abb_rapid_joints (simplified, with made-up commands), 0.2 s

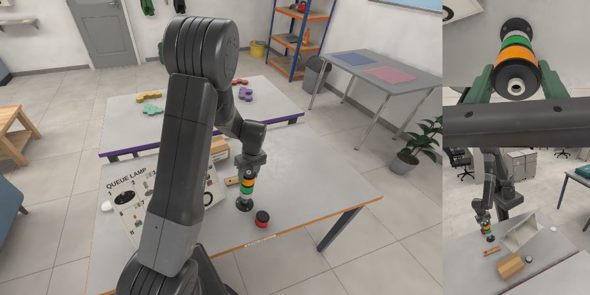R joints 53 42 96 0 42 -45, 284 -404 196, 0 0 -100, -13 -99 0, 55. Torso joints 528. Base. Head -31 43. Camera -98 -46 834, 62 -38 -68, -52 -85 0
MoveAbsJ [52.8,42.0,95.8,-0.1,42.1,-45.4], v10, fine, tool0;
g_MoveTo 55.4;
Set_torso [527.6];
Set_base [0.0,0.0,0.0];
Set_head [-31.5,42.9];

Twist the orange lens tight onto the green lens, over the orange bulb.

MoveAbsJ [52.9,42.5,95.8,-0.1,41.7,-45.5], v20, fine, tool0;
g_MoveTo 51.6;
Set_base [-0.3,-0.1,0.0];
